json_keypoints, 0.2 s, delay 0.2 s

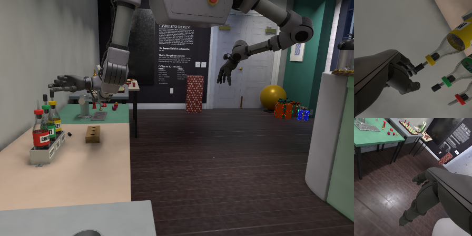R 337 -386 1040, 0 0 -100, 100 0 0, 96, tips 15 -12 123, 26 105 124, 5 106 125, -16 106 122, -40 102 103. L 261 518 1025, -76 65 1, -65 -76 2, 23, tips 15 -27 125, 22 -64 125, 5 -67 126, -11 -40 66, -27 -37 59. Base. Camera -987 422 1188, 91 -35 -24, -35 -93 3
{"right": {"points": [337.0, -385.8, 1159.9, 279.1, -385.5, 1039.9, 395.1, -385.5, 1040.0], "thumb": [15.0, -12.0, 123.1], "index": [25.9, 105.4, 124.4], "middle": [5.0, 106.3, 125.3], "ring": [-16.1, 106.2, 121.7], "little": [-39.7, 102.0, 103.2]}, "left": {"points": [352.9, 440.4, 1024.2, 247.5, 501.6, 1025.5, 275.2, 534.4, 1024.6], "thumb": [15.1, -27.3, 124.8], "index": [22.0, -63.7, 124.8], "middle": [5.0, -66.8, 125.6], "ring": [-11.3, -39.9, 65.8], "little": [-27.0, -37.4, 59.1]}, "base": [0.0, 0.0, 0.000]}

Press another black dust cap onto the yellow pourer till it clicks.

{"right": {"points": [336.1, -387.7, 1160.3, 278.0, -387.6, 1040.3, 394.0, -387.6, 1040.3]}, "left": {"points": [351.7, 439.0, 1027.3, 245.6, 499.5, 1029.0, 274.6, 533.7, 1026.5], "thumb": [15.1, -27.0, 124.3], "index": [22.0, -68.8, 125.9], "middle": [5.0, -66.7, 125.6], "ring": [-11.5, -40.0, 65.3], "little": [-27.4, -38.1, 58.5]}, "base": [-0.1, -0.1, 0.000]}
